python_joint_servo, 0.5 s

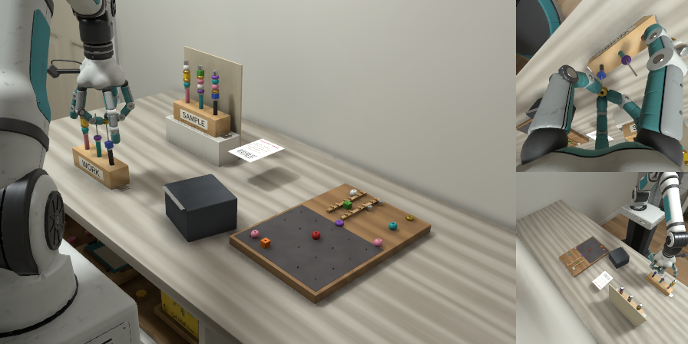R joints -49 35 82 0 63 50, 461 467 151, 0 0 -100, 100 -1 0, 12, tips 0 -13 133, 89 -28 145, 9 12 132, -9 12 132, -89 -29 145. Torso joints 615. Base. Camera -111 -565 622, 64 62 -46, 71 -70 3
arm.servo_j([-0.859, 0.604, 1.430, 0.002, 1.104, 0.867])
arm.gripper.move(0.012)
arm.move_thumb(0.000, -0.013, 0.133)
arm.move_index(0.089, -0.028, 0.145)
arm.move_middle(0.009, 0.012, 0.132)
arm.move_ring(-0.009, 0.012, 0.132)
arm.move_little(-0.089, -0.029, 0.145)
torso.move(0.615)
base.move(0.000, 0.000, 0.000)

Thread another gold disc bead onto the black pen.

arm.servo_j([-0.854, 0.650, 1.461, 0.003, 1.027, 0.862])
arm.gripper.move(0.000)
arm.move_thumb(0.000, -0.009, 0.130)
arm.move_index(0.089, -0.029, 0.145)
arm.move_middle(0.006, 0.008, 0.129)
arm.move_ring(-0.006, 0.008, 0.130)
